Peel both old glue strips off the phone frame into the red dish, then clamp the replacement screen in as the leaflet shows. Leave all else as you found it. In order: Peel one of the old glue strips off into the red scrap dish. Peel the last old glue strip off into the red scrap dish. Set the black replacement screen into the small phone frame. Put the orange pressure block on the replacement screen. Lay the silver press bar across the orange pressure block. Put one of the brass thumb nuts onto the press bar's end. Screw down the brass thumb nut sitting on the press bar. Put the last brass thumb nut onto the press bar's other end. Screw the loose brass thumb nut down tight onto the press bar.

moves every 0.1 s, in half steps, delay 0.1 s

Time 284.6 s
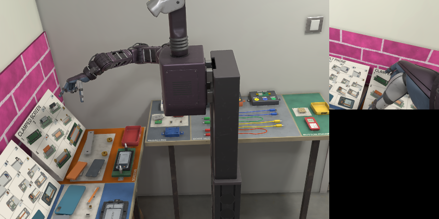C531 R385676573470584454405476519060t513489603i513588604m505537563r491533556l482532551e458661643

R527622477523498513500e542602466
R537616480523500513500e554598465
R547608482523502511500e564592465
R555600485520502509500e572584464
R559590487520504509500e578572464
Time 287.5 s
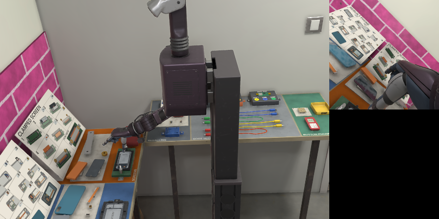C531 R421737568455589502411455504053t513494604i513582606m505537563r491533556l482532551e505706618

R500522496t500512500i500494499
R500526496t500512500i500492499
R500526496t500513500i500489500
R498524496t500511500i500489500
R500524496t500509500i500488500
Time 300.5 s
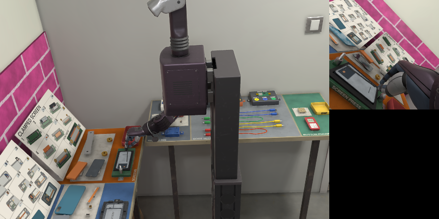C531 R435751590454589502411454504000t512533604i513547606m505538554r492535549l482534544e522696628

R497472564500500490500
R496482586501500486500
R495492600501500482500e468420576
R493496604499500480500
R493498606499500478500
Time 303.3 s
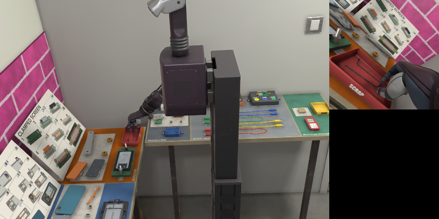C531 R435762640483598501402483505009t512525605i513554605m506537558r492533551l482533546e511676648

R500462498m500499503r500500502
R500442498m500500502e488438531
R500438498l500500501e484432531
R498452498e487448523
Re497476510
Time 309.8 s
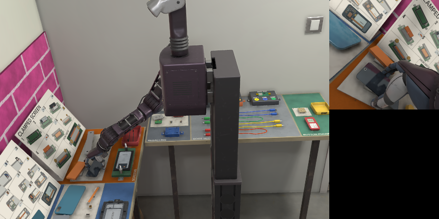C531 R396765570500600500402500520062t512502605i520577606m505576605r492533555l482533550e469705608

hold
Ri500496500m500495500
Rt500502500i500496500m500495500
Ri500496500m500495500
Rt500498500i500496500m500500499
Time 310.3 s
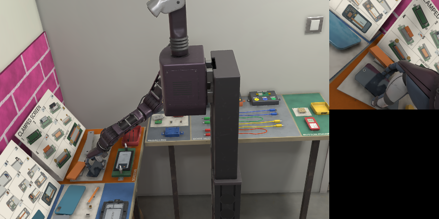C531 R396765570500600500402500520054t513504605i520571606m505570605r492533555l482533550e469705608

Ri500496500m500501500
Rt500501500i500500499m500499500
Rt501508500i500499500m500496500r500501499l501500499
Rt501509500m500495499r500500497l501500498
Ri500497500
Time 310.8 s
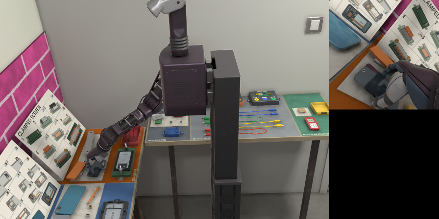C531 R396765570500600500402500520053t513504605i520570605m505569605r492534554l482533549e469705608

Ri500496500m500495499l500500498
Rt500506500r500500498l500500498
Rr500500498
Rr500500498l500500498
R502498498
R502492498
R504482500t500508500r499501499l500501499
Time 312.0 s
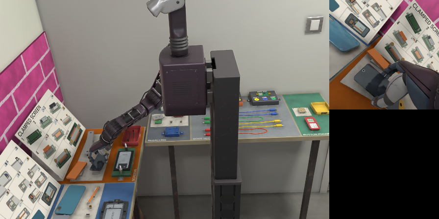C531 R402756572500600500401500517053t513504605i520569606m505568605r491534549l482534544e472703614

R591482525500488500500
R591496525500488498500
R581506522500490498500e553478551
R561518517500492500500
R541524510500494500500
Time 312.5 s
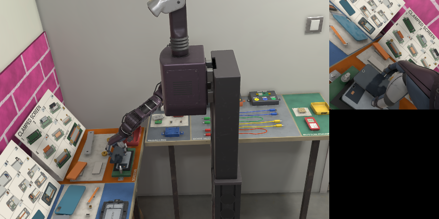C531 R423754578500600500400500507053t512504605i520569606m505568605r492535548l482535544e487699628

R520528505
R506526502
R500520498t501507501m500496500r500501500
R500512498
R500506498
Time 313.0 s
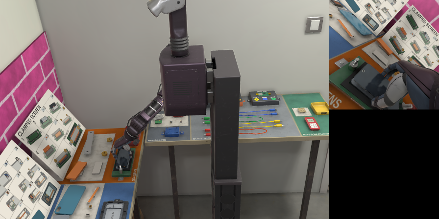C531 R427760579500600500400500505053t512503605i520569606m505568605r492535548l482535544e491699630

hold
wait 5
R500500498
R500502498500498500500
R500504498
R500504500500498500500
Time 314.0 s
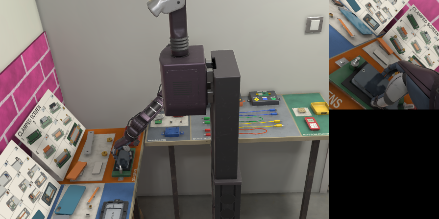C531 R427761579500600500400500505053t513503605i520569606m505568606r492536548l482535543e491699629

R500502498500498500500
R500502498t500506500i499498500m500497500
Rt500502500i500499500m500499500
Rt500499500i500501500m500501500
Rt500499500
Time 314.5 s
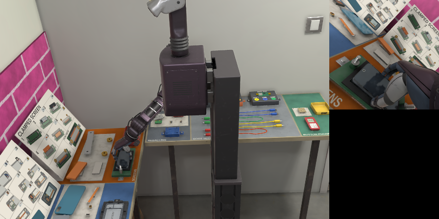C531 R427762579500600500400500504054t513503605i520569606m505569606r492536548l482535543e491699629

Ri500501500
hold
Rt500501500i500505500m500506500r500498502l500500502
Rt500502500r500498503l500500503
Ri500500499m500500499r500499507l501498506
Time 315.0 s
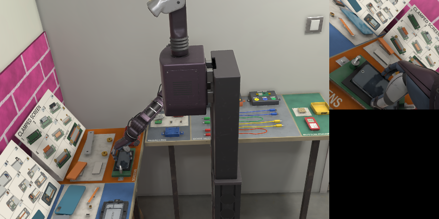C531 R427761579500600500400500504058t513502605i520573606m505573606r492535549l482535545e491699629

Rt500502500i500497500
Rm500497500
Rt500502499i500499500r500500501l500500501
Rt500502500
Rt500503500
Rt500503500i500498500m500497499r500500499
Rt500506500i500496500m500496499r500500497l500500498
Rt500506500
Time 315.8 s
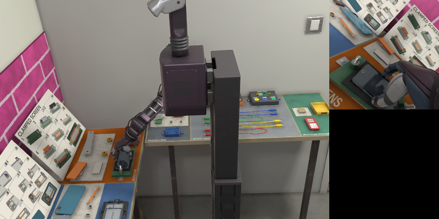C531 R427761579500600500400500504052t513506605i520570605m505570605r492534555l482533550e491699629

R500500500t500501500i500502500m500503501r500500501l500500501
R500500502r500500502l500500501
Ri500503500l500500501
R498500502m500501500
R500500502
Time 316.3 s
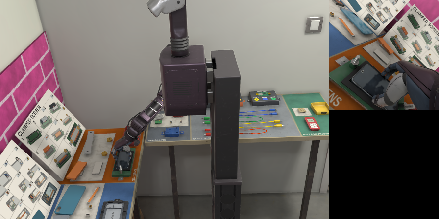C531 R427761579500600500400500504051t513507605i520571605m505571606r492534555l482533550e491699630

R500500502
Rt499501500
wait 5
Rt500500499
hold
hold
hold
Rt500500501
R500500496
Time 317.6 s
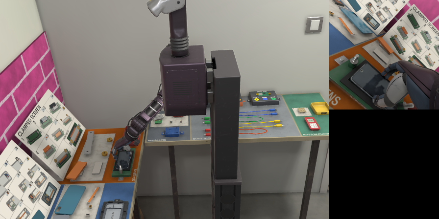C531 R427761580500600500400500504051t513508604i520571605m505571605r492534555l482533550e491698630

R502500496
R502500496
R504500496
hold
R502500496
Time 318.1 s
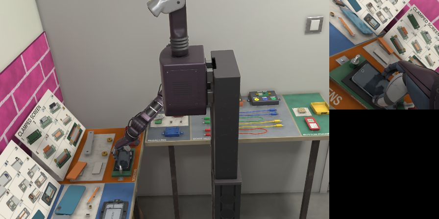C531 R428761579500600500400500504051t512508605i520571605m505571605r492534555l482533550e492699630

hold
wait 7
R502500500
R504500502
hold
R502500500
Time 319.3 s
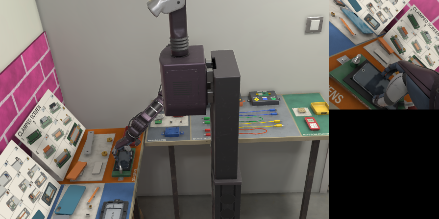C531 R428761580500600500400500504051t512508605i520571605m505571605r492534555l482533550e492699630

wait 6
Rm500499500
hold
hold
Rt500497500i500502500m500502499
hold
R500488500t500498500m500502500
R500464498
R486446495
R465442488500502500500
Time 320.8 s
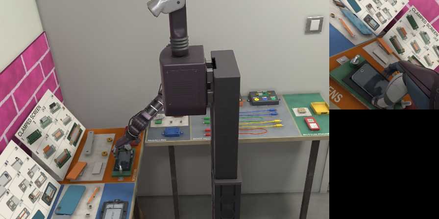C531 R428758580500600500400500504056t512505605i520573605m505574605r492534555l482533550e492698631

R441454483502506500500e449502485
R421470476500510500500
R409488473500512500500
R404498471500514500500
R402502471500516500500
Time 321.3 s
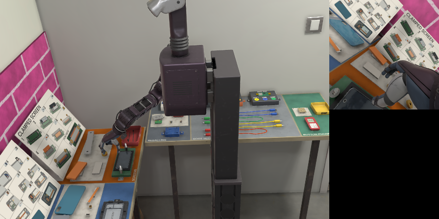C531 R413749576500600500400500510056t512505605i520573605m505574605r492534555l482533550e480699626

R402504471500516500500
R403506473500516500500e429500433
R403510473500516500500e428492429
R411516474500514502500e434490429
R421526476500512502500e444488429
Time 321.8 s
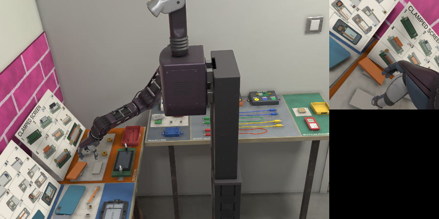C531 R388751570501600500403501524056t512505605i520573605m505574605r492534555l482533550e462701608

R439532481500508502500
R461534488
R482528493
R496520496
hold
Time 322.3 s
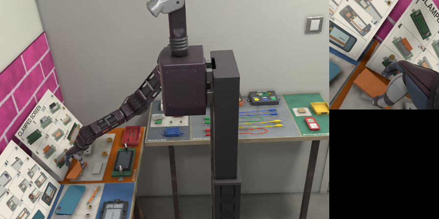C531 R373758566501600500404501529056t512505605i520573605m505574605r492534555l482533550e452698595

R502504500
hold
hold
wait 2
R502504498502500500500
R504510498
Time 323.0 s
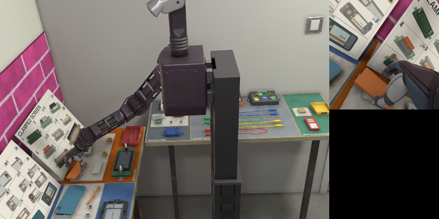C531 R373759566500600500404500529056t512505605i520573605m505574605r492534555l482533550e452698594

R504516498
R504516498
R502514498
R502510498
hold
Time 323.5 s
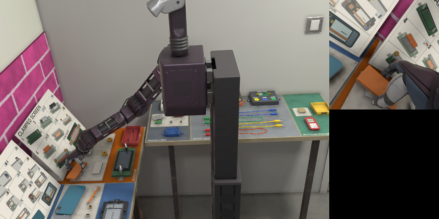C531 R374763566500600500404500529056t512505605i520573605m505574605r492534555l482533550e452699592

hold
hold
Rt500504500i500495500m500495500
hold
Ri500495500m500495500
Rt500503500i500495500m500495500
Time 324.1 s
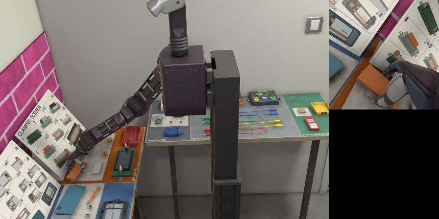C531 R374764566500600500404500529050t512508605i520570605m505570605r492534555l482533550e452699592

Rt500504500i500495500m500495500
Rt500499500i499500500m500498500
Rt501504500i500499500
Rt501510499i500497500m500497499r500500498l500500498
Rt501514499i500494500m500495499l501500498
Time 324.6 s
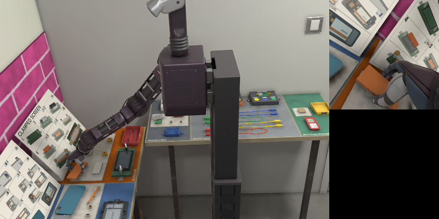C531 R374764566500600500404500529046t512508605i520567605m505567605r492534555l482533550e452699592

Rt500512499r500500497
Rt500513499i499492499m500493499l501501498
Rr500500498
Rr500500498l500500498
Rt501513498r500500498l500500498
hold
Rr500500498l500500498
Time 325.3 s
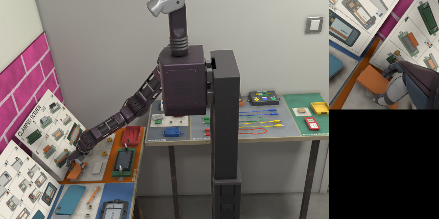C531 R374764566500600500404500529044t512510605i520566606m506566605r492534550l482534545e452699592

R502492500
R502482500
R510466502500498500500r500501499l500501499
R522454503500494500500
R544452508500490500500
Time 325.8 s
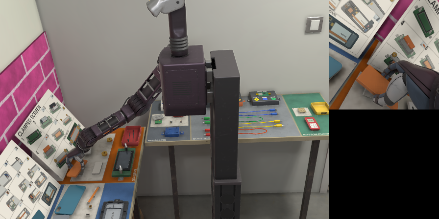C531 R375759566500600500404500528044t512510604i520566606m506566606r492534548l482534543e453699594

R565454513500488500500e540508570
R583468518500488500500r499501499l500501500e552508576
R595480521500488500500e562506575
R601490523500488500500
R603496525500488500500
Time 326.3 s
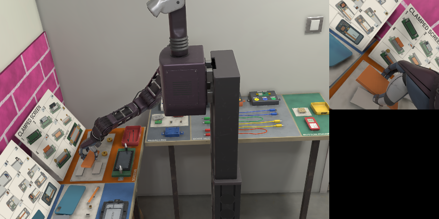C531 R393751571500600500402500519044t512510604i520566606m506566606r491535547l482535543e464701611

R603500525502488498500
R603502525500488498500
R597504521500490498500
R587506520500490500500e557480549
R569514515500492500500
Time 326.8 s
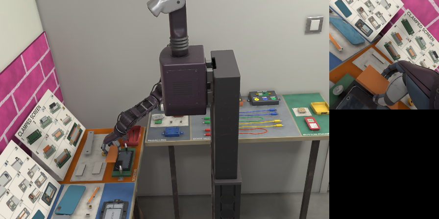C531 R419751576500600500400500509044t512510604i520566606m506566606r491535547l482535543e483700626

R549522510500494498500
R526528505
R508526500
R500520498
R500512498
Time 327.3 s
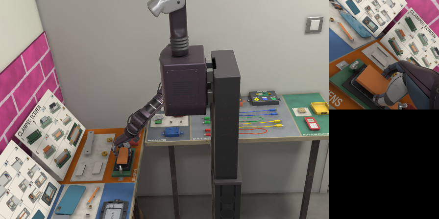C531 R428756578500600500400500505044t512510604i520566606m506566606r491535547l482535543e491698631

hold
hold
hold
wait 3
R498504498
R496508498502500500500
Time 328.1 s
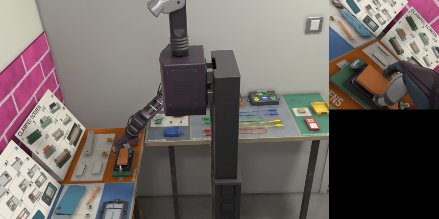C531 R428757579500600500400500505044t512510604i520566606m506566606r491535547l482535543e491698630

R496512498502502500500
R498512500t502513499m499493498r500501499
R500510500
R500506498
R500504498
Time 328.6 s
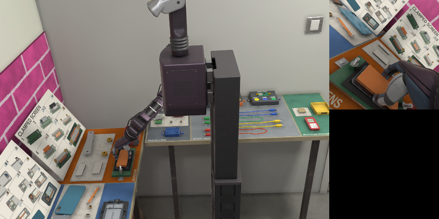C531 R427760579500600501400500506044t513509605i520566605m505566605r491536547l482535543e491699629

hold
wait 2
Rt500507500i500497500m500497500
Rt499500500i500499500m500499500
Rt500498500i500502500m500502500
Rt500496500i500504500m500504500
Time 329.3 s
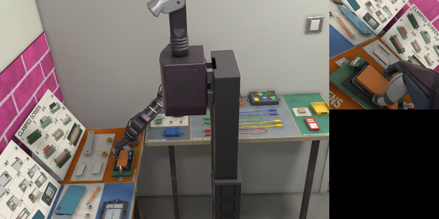C531 R427761579501600501400500506045t513509605i520566606m505566605r491536547l482535543e491699629

Rt500494500i500509500m500509500r500500501l500500501
Rt500496500m500507500r500497503l501498504
Rt500499500i500504500r500499504l500499503
Rr500498504l501498504
R500486498r500500505l500499503
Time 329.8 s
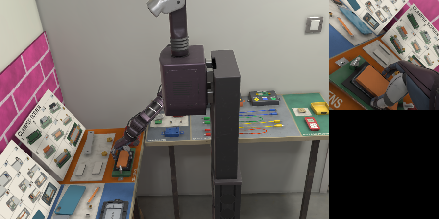C531 R427760579501600501400500506059t513503605i520575606m505574605r491534550l482534546e491699629

R498462500
R485446511t500509500i500491500m500495500r500500503l500500502
R463444530502498500500
R442458547500496500500t499504500i500497500m500495500
R427478560500494500500t499503500i500498500m500495500e462458534
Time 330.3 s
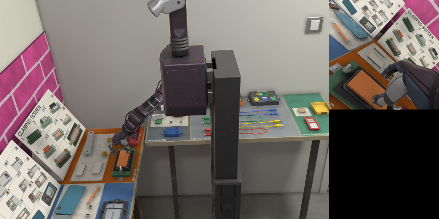C531 R424751581500600501400500506047t513510605i520568606m505571605r491534555l482533550e489696632

R417494568500494500500t500503500i500497500m500498500e459460528
R415500570500492500500t500502500i500498500m500497500e461464520
R413502570498492502500t500504499i500497499m500497499e461470514
R415504570498492502500t500500499i500500499m500499500
R415506570500492502500t500499500i500501500
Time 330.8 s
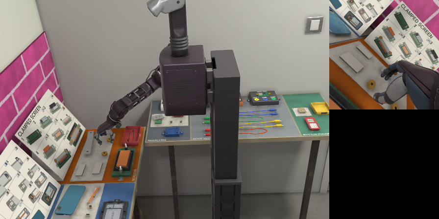C531 R404749599500600501400500499039t513514605i520565606m505566605r491534555l482533550e479687639

R415508570500492500500
R419514564500494500500
R427524560500496502500
R444532547500496502500
R464536532
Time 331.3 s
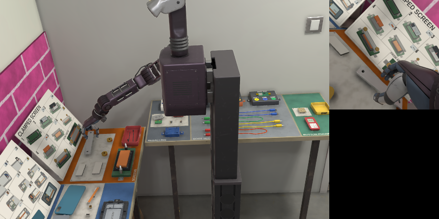C531 R383753617500600500400500493041t512513605i520566605m505566605r491534555l482533550e466683636

R481530515
R494520504
R502510500
hold
hold
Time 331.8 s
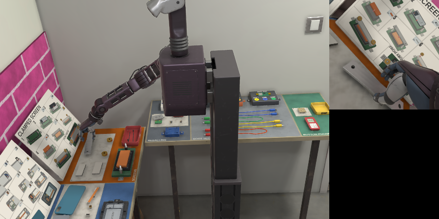C531 R378759621500600500400500492041t512513605i520566605m505566605r491534555l482533550e460684631

hold
hold
hold
R502506498
R502512498502500500500
R502516498
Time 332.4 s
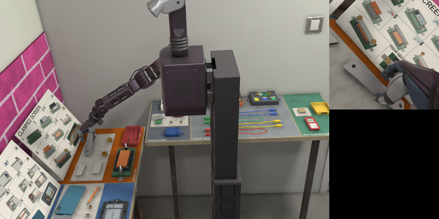C531 R378760622500600500400500493041t512513605i520566605m505566605r491534555l482533550e460684630

R502518500
R502516500
R500510498
hold
R502500498
